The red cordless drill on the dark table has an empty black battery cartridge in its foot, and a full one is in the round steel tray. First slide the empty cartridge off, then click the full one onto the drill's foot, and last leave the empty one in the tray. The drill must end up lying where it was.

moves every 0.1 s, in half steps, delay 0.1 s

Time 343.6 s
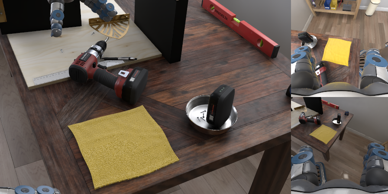C541 R460608322558549566578490439115t500428616i515570617m485570617e389515279 L468615442547565441422499437114t500572616i515429617m485429617e415516441

hold
R500502500 L500502500
R500512500e500512500 L500512500e500512500
R500524500e498524500 L500524500e498524500
R498534500e498536500 L498534500e498536498
R498542500e502542500 L498542500e502542500
R500552500e510548497 L500552498e507548505
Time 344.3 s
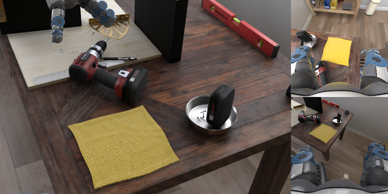C541 R460613322557549566578490439115t500428616i515570617m485570617e390520279 L468621442547565441422499437114t500572616i515429617m485429617e415521441

R500550500e510546497 L500550500e507546505
R500540500e500540500 L500540500e500540500
R498536500e496538501 L500536500e498538498
R498538500e500540500 L498538500e500540500
R500542500e502540500 L500540500e502540500
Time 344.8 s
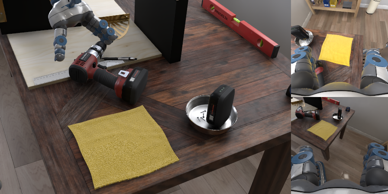C541 R460626322557549566578490439115t500428616i515570617m485570617e391532279 L468633442547565441422499437114t500572616i515429617m485429617e416533441

R502540500e500540500 L500538500e500540500
R500538500e498540500 L500540500e498540500
R498538500e498540500 L498540500e500540500
R498540500e500540500 L500540500e500540500
R500538500e498540500 L500538500e498540500
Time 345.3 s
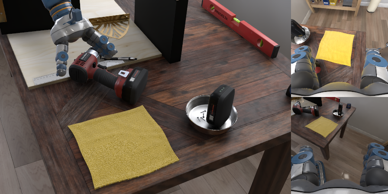C541 R459637322557549566578490439115t500428616i515570617m485570617e391543278 L468644442547565441422499437114t500572616i515429617m485429617e416544441

R500538500e498540500 L500538500e498540498
R500540500e500540500 L500540500e500540500
R500538500e500540502 L500540500e500540500
R500538500e498538502 L500538500e500540498
R500532500e492536503 L498530500e495536495
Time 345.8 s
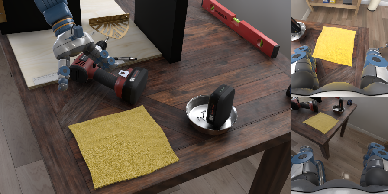C541 R460648322557549566578490439115t500428616i515570617m485570617e391555279 L468656442547565441422499437114t500572616i515429617m485429617e416555441

R500522500e490528503 L498520500e491528495
L498510500
hold
hold
hold
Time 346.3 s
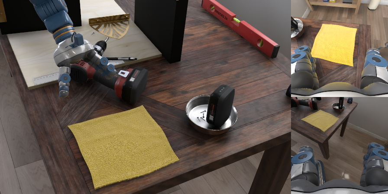C541 R460653322558549566578490439115t500428616i515570617m485570617e389560279 L468660442547565441422499437114t500572616i515429617m485429617e415561441

R498502500
hold
L503500504506504497500
L505502507511510492500
L508502513516516488500
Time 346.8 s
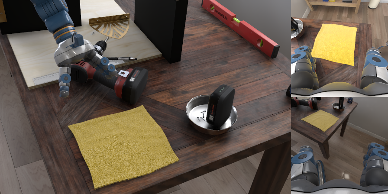C541 R460653322558549566578490439115t500428616i515570617m485570617e389560279 L468660442547566441421502439114t500572616i515429617m485429617e415561441

L510502517522520487500
L510502517526522486500
L508502515524524485500
L508502517524524485500
L511504519524522485500
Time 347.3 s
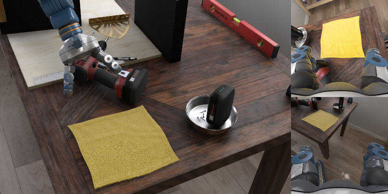C541 R460653322558549566578490439115t500428616i515570617m485570617e389560279 L471661446545572447412525459114t500572616i515429617m485429617e415561440

L510502517524522485500
L510502515524522485500
L510502517526522484500
L510502517524522485500
L510502517524522487500
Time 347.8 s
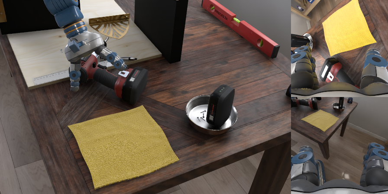C541 R460653322557549566578490439115t500428616i515570617m485570617e389560279 L474662451545577455411544487114t500572616i515429617m485429617e415560440

L508504517525524488500
L508502515525526488500
L510502517525526490500
L510502517523524491500
L510504517523524491500
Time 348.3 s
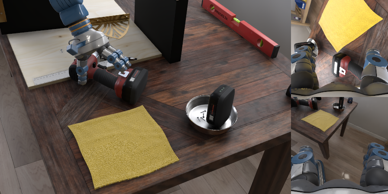C541 R460653322558549566578490439115t500428616i515570617m485570617e389560279 L477663456544582463417553519114t500572616i515429617m485429617e416561440

L510502517523526491500
L510502517523526493500
L510502515525526492500
L508502515525526490500
L508502517523526491500
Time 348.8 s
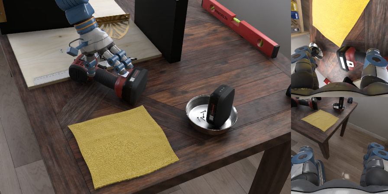C541 R460653322557549566578490439115t500428616i515570617m485570617e389560279 L480663460542586471431551551114t500572616i515429617m485429617e417561440

L508504517523526493500
L510504517523528495500
L510502517523528495500
L510502517523528495500
L510502517522528497500
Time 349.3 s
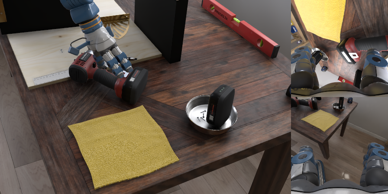C541 R460653322557549566578490439115t500428616i515570617m485570617e389560279 L482664465541589479451541577114t500572616i515429617m485429617e418562440

L510502517522528497500
L510502517522528497500
L508502517522528499500
L508502515522528499500
L510502515522528499500
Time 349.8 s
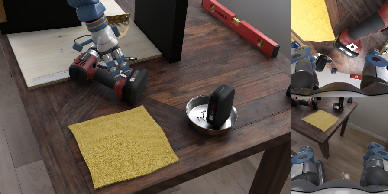C541 R460653322558549566578490439115t500428616i515570617m485570617e389560279 L485665469538591488475523594114t500572616i515429617m485429617e420563441

L510502517524528499500
L510502517524528499500
L510502515522528499500
L508502515518524499500
L506502511514520498500
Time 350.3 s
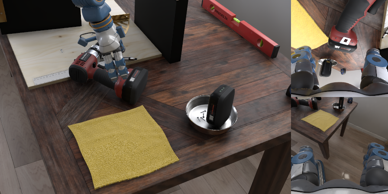C541 R460653322557549566578490439115t500428616i515570617m485570617e389560279 L488666474537593497502503600114t500572616i515429617m485429617e421563441

L503502508510512499500
hold
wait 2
L500498500
hold
hold
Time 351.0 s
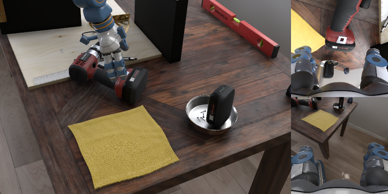C541 R460653322557549566578490439115t500428616i515570617m485570617e389560279 L489666475538593500509497600114t500572616i515429617m485429617e422564441

hold
L504514499
L510530501
L514542500500500502500
L516546500
L516542500
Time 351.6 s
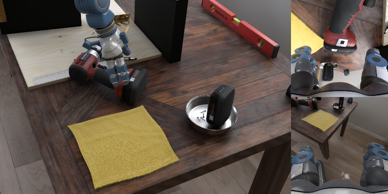C541 R460653322557549566578490439115t500428616i515570617m485570617e389560279 L491672475537593500509497600114t500572616i515429617m485429617e426567443

L514538502500498500500
L512534500
L512530498
L510524501
L506518501
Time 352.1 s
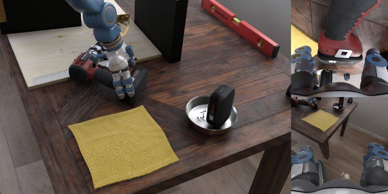C541 R460653322557549566578490439115t500428616i515570617m485570617e389560279 L495682475537593500508497600114t500572616i515429617m485429617e432574447

L504510499
hold
hold
hold
Lt500495500i500506500m500506500
Lt500489500i500511500m500511500
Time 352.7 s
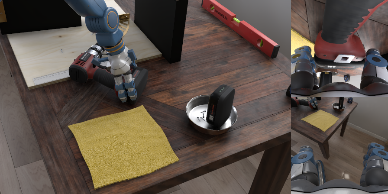C541 R460653322557549566578490439115t500428616i515570617m485570617e389560279 L496685475537593500508497600114t500572616i515429617m485429617e433576448

Lt500488500i500512500m500512500
Lt500489499i500510499m500504500
Lt500497502i500500501m500504502
Lt500487505i500507503m500514504
Lt500477505i500516504m500524505
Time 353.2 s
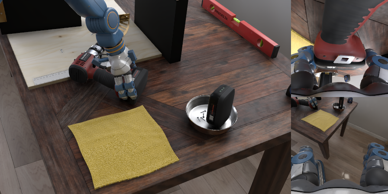C541 R460653322557549566578490439115t500428616i515570617m485570617e389560279 L496685475537593500508497600103t500563615i515441617m485434617e433576448

Lt500474503i500519502m500526503
Lt500473501i500519501m500527502
hold
Lt500477499i500516500
Lt500485495i500513497m500514497
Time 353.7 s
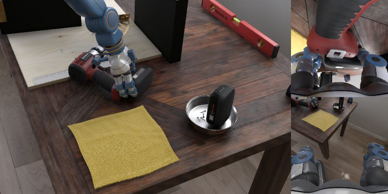C541 R460653322558549566578490439115t500428616i515570617m485570617e390560279 L496685475537593500508497600069t500544619i515454620m485452620e433576447

Lt500475488i500525491m500527491
Lt500479491i500522493m500525493
Lt500489496i500512496m500516496
Lt500501502i500501501m500504500
Lt500508504i500495503m500497502
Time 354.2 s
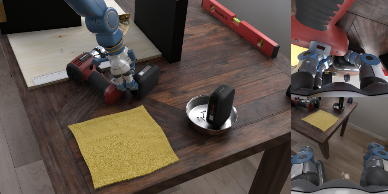C541 R460653322557549566578490439115t500428616i515570617m485570617e389560279 L496685475537593500508497600021t500521611i515478614m485476615e433576448

Lt500508504
Lt500507503i500495502m500496502
Lt500508501i500493501m500494501
Lt500510501i500490501m500490501
Lt500510500i500490500m500490500
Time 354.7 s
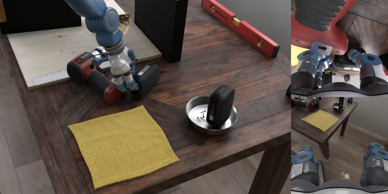C541 R460653322557549566578490439115t500428616i515570617m485570617e390560279 L496685475537593500508497600034t500530616i515473617m485472617e433576448

Lt500508500i500492500
Lt500506500
Lt500502500
hold
Lt500499500
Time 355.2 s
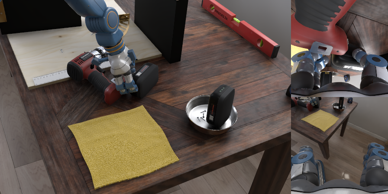C541 R460653322557549566578490439115t500428616i515570617m485570617e390560279 L496685475537593500508497600055t500540616i515462617m485463617e433576447

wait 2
L498480500t500505500i500494500m500494500
L498458500t500508500i500492500m500492500
L500440500502492498500
L502436500502484498500
L504456497503474494500
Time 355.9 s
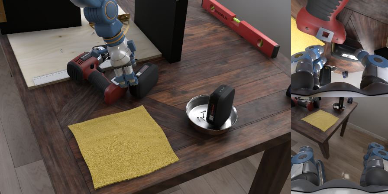C541 R460653322558549566578490439115t500428616i515570617m485570617e389560279 L496675475538593502504496600067t500546616i515456618m485456617e431571444

L504484497503468492500
L504498497505464491500
L504500497505464491500
L504500497505464491500
L502502500505462491500
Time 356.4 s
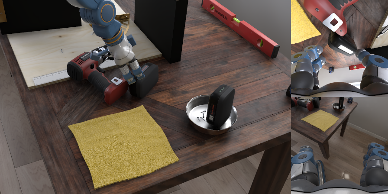C541 R460653322557549566578490439115t500428616i515570617m485570617e390560279 L497671474542589518472493596070t500547616i515455617m485455617e430566437

L504502497505462491500
L504500497505464491500
L504500497505464491500
L502502498505464491500
L504500497505464491500
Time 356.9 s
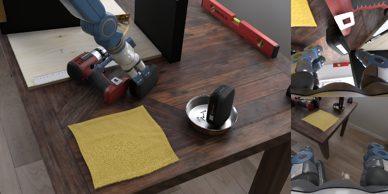C541 R460653322558549566578490439115t500428616i515570617m485570617e389560279 L498672473539585536440494580070t500547616i515455617m485455617e438565424

L504500499505462491500
L504500499505462491500
L504500497505464491500
L504502497505464491500
L504502497505464493500
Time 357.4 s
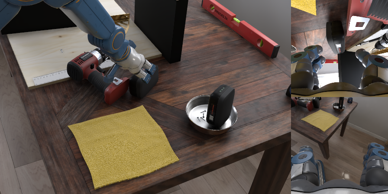C541 R460653322558549566578490439115t500428616i515570617m485570617e389560279 L499672473531580552416497554070t500547616i515455617m485455617e449571405

L506500497505472493500
L504498497503480495500
L500500502502488498500
L498502502500494498500
hold
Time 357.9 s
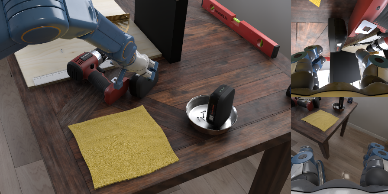C541 R460653322558549566578490439115t500428616i515570617m485570617e389560279 L500672473523577560407500536070t500547616i515455617m485455617e457581388

hold
hold
L504504501500508502500t500499500i500501500m500501500
L507510507500516502500t500496500i500504500m500504500
L510518515500522500500t500499500i500501500m500501500
L514522516500524498500t500495500i500504500m500504500
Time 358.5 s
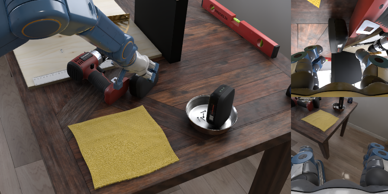C541 R460653322557549566578490439115t500428616i515570617m485570617e390560279 L501673473526577558409500541068t500546616i515455617m485455617e457579393

L515522518500516498500t500500499i500500499m499500500
L513524518i500500499
L512526516500502500500t500501500i500499500m500499500
L511526519
L511524519
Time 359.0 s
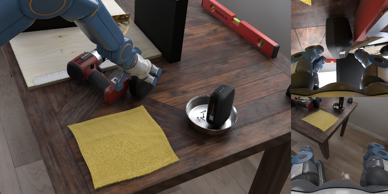C541 R460653322557549566578490439115t500428616i515570617m485570617e390560279 L504680478533577555414500551065t500545616i515457617m485457617e457579408

L508524517t500497500i500503500m500503500
L508520515i500502500m500502500
L508514511t500491498i500507499m500507499
L503508506t500499500i500501500m500501500
Lt500493499i500506499m500506499
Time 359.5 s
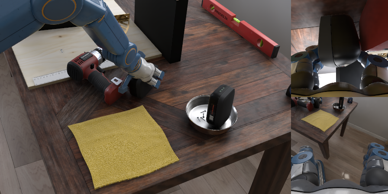C541 R460653322557549566578490439115t500428616i515570617m485570617e389560279 L507686483533577555414500551060t500542616i515459617m485459617e460585413

Lt500501501i500500501m500500501
Lt500498500i500502500m500502500
Lt500496501i500504501m500504501
Lm500505500
Lt500495500i500505500m500505500
Lt500495500i500505500m500505500
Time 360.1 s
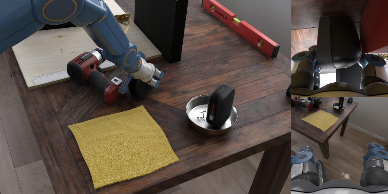C541 R460653322557549566578490439115t500428616i515570617m485570617e390560279 L507686483533577555414500551049t500536616i515464618m485465618e460585414

Lt500495500i500505500m500505500
Lt500499500i500505500m500505500
Lt500496499i500503499m500503499
Lt500487494i500510496m500510496
Lt500478489i500517493m500517493
Lt500476488i500519492m500519492
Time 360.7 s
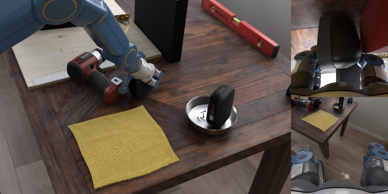C541 R460653322557549566578490439115t500428616i515570617m485570617e390560279 L507687483533577555414500551041t500532616i515468617m485469617e460585414

Li500519492
Li500520492m500519492
Lt500479489
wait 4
L498496500
hold
L500496500
hold
hold
L508488503
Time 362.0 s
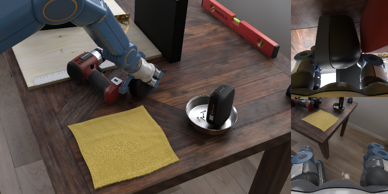C541 R460653322557549566578490439115t500428616i515570617m485570617e389560279 L507686483533577555414500551040t500531615i516468617m485469617e460585414

L523480503
L542480496500496500500
L559482486500492500500
L569486472500488500500
L572490468500486500500
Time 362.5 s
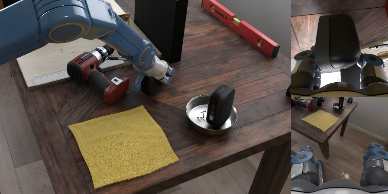C541 R460653322558549566578490439115t500428616i515570617m485570617e389560279 L518683482530577556412500548039t500531615i516468617m485469617e464590405

L564496469502488500500e529584435
L551502475502492500500e518568457
L530508484500496498500
L509510495500498498500
L498510500
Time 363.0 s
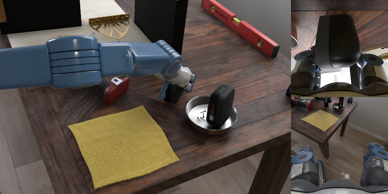C541 R460653322557549566578490439115t500428616i515570617m485570617e389560279 L532684475526577559408500540039t500531615i516468617m485469617e471609390

L498506500
L498502500
hold
hold
hold
L500498500t500489496i499511497m499511497
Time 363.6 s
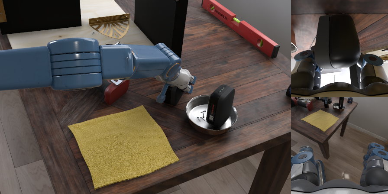C541 R460653322557549566578490439115t500428616i515570617m485570617e389560279 L531685475526577559408500540039t500531615i516468617m485469617e471610391

Lt500501500i500501500m500501500
Li500499500m500499500
Lt500501500i500499500m500499500
L498496498t500501500i500498500m500498500
Lt500502500i500497500m500498500
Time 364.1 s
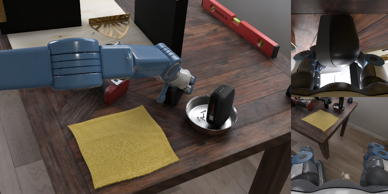C541 R460653322557549566578490439115t500428616i515570617m485570617e389560279 L531685475526577559408500540044t500533615i516466618m486467618e471610391

Lt500508500i500492499m499492499
Lt500510500i500493499
Li500495500m499494500
Lt500504500m500497500
Lt500501500
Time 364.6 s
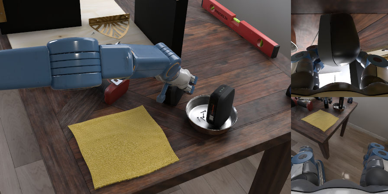C541 R460653322557549566578490439115t500428616i515570617m485570617e389560279 L531685475526577559408500540060t500542615i516460617m485460617e471610391

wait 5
L500502500
hold
hold
hold
L498498502e501508494
